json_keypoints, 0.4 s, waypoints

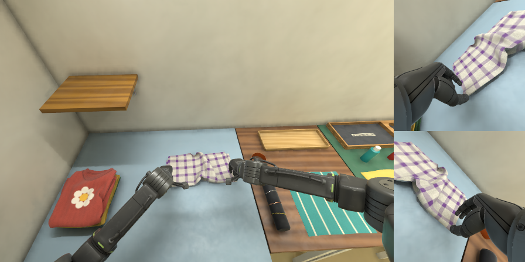R 526 -109 48, 0 0 -100, 97 25 0, 24, tips 13 21 105, 17 57 105, 3 57 105, -11 58 102, -24 59 92. L 472 148 49, 0 0 -100, -98 -18 0, 13, tips 13 -21 105, 13 -57 105, 5 -36 63, -8 -34 55, -18 -33 50. Base. Camera 134 7 705, 69 6 -72, 9 -100 0
{"right": {"points": [526.3, -108.8, 168.3, 505.0, -114.4, 48.3, 547.4, -103.6, 48.2], "thumb": [12.6, 21.0, 104.6], "index": [17.5, 57.2, 105.3], "middle": [3.3, 57.4, 105.4], "ring": [-10.9, 58.0, 102.2], "little": [-23.6, 59.0, 91.7]}, "left": {"points": [472.0, 148.4, 169.3, 455.5, 144.9, 49.4, 488.2, 150.9, 49.3], "thumb": [12.5, -21.1, 104.8], "index": [12.8, -57.4, 105.3], "middle": [5.0, -36.4, 62.7], "ring": [-8.4, -33.8, 55.3], "little": [-17.6, -33.2, 50.1]}, "base": [0.0, 0.0, 0.000]}

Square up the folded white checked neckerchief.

{"right": {"points": [528.6, -106.7, 134.1, 507.7, -112.4, 14.1, 550.0, -101.5, 14.2], "thumb": [12.6, 20.3, 104.6], "index": [17.7, 57.5, 105.6], "middle": [3.2, 57.3, 105.6], "little": [-23.7, 59.3, 91.9]}, "left": {"points": [476.7, 145.8, 133.9, 460.1, 142.1, 14.0, 492.7, 148.6, 13.8], "index": [12.7, -57.7, 105.5], "middle": [5.4, -36.5, 62.1], "ring": [-8.5, -33.9, 55.3], "little": [-17.9, -33.2, 49.5]}, "base": [-0.1, 0.0, 0.000]}
